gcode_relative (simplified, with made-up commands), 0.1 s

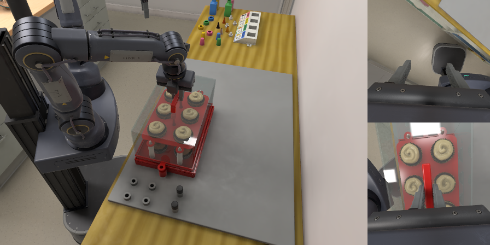R 403 -229 213, 11 25 -96, 87 -50 -3, 16. L 382 333 264, 0 0 -100, 0 -100 0, 75. Base. Camera 252 -899 800, 17 67 -72, 97 -25 0

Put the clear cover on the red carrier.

T1 G91 G1 X0.4 Y-1.3 Z0.0 A0.0 B0.0 C0.0 S0.3
